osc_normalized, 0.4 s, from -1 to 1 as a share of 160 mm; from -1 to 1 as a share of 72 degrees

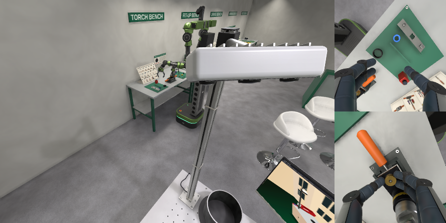R 440 35 871, 0 0 -100, -88 47 0, 19, tips 0 -20 144, 12 16 146, -12 17 146. L 410 402 975, 0 0 -100, 76 65 0, 62, tips 0 40 146, 12 -39 147, -12 -39 147. Base. Camera -1057 2017 1866, 51 -62 -59, -77 -64 1

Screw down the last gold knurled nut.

[-0.001, 0.005, -0.005, 0.000, 0.001, 0.245, 0.69, 0.000, -0.007, -0.001, 0.000, 0.007, -0.003, 0.000, 0.000, 0.000, 0.000, 0.000, 0.000, 0.000, 0.000, 0.000, 0.02, 0.000, 0.000, 0.000, 0.000, 0.000, 0.000, 0.000, 0.000, 0.000, 0.000, 0.000, 0.000]
